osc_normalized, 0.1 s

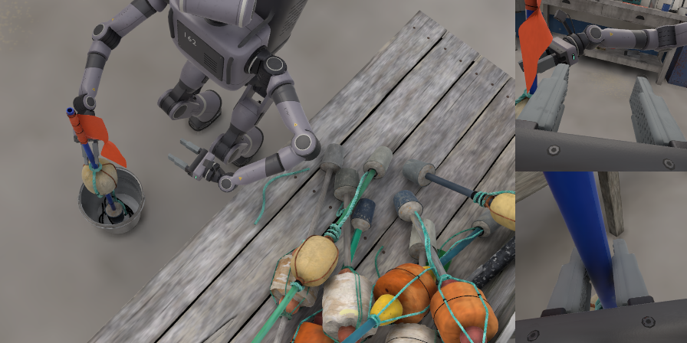R 655 -39 729, 58 74 -35, 79 -62 0, 25. L 449 188 849, 17 -98 3, -98 -17 0, 60. Camera 950 760 2450, -36 -18 -91, -66 74 11

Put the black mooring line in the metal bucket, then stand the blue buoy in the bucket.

[-0.002, 0.009, -0.043, 0.000, 0.000, 0.000, 0.99, 0.000, 0.000, 0.000, 0.000, 0.000, 0.000, -0.27]
